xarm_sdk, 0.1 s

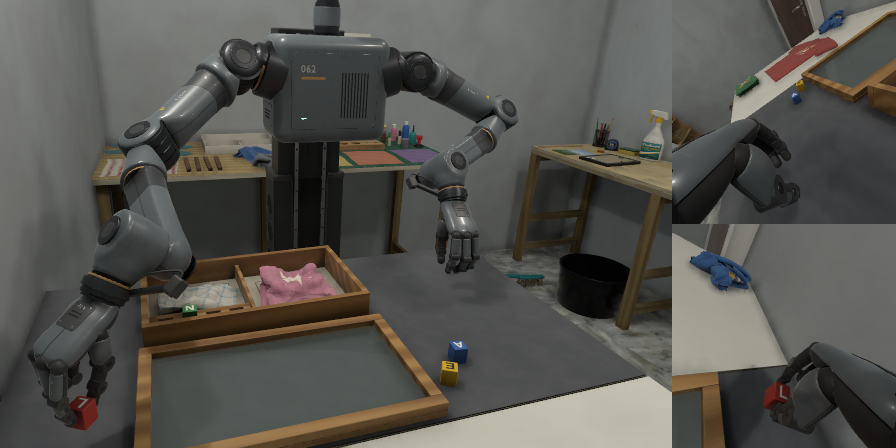R 674 -533 80, 5 -7 -100, 66 -74 9, 10, tips 16 27 123, 25 64 125, 6 44 64, -13 41 57. L 408 179 75, 0 -9 -100, -100 5 0, 33, tips 17 -22 124, 26 -71 124, 6 -71 125, -15 -71 121. Base. Camera 1271 -412 541, -88 33 -36, 34 94 4
right.set_servo_cartesian([674.4, -533.2, 80.3, 175.0, 0.4, 41.6])
right.set_gripper_position(89)
right.move_thumb(16.0, 27.4, 123.3)
right.move_index(25.0, 63.7, 125.1)
right.move_middle(5.6, 44.0, 64.1)
right.move_ring(-13.4, 41.1, 57.1)
left.set_servo_cartesian([407.8, 178.6, 75.2, -179.9, -5.4, -92.9])
left.set_gripper_position(288)
left.move_thumb(17.0, -22.1, 123.9)
left.move_index(25.7, -70.8, 124.5)
left.move_middle(5.6, -71.5, 124.8)
left.move_ring(-14.7, -71.1, 121.1)
base.move(0.0, 0.0, 0.0)

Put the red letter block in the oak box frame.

right.set_servo_cartesian([644.7, -506.5, 98.1, 175.4, 0.7, 45.1])
right.set_gripper_position(0)
right.move_thumb(18.5, 38.2, 120.6)
right.move_index(24.0, 53.1, 121.9)
right.move_middle(5.6, 45.0, 63.6)
right.move_ring(-13.4, 43.0, 56.3)
left.set_servo_cartesian([407.4, 178.5, 75.4, -179.9, -5.4, -92.9])
left.set_gripper_position(290)
left.move_thumb(17.0, -21.4, 123.9)
left.move_index(25.8, -71.1, 124.9)
left.move_middle(5.6, -71.2, 124.3)
left.move_ring(-14.3, -71.7, 120.6)
